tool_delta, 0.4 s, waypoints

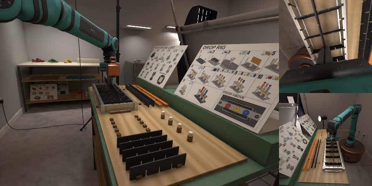R -168 193 870, 1 100 0, 93 -1 37, 2. Camera 299, 1 27 96, 100 -5 0

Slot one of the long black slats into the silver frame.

R499466514501500500498
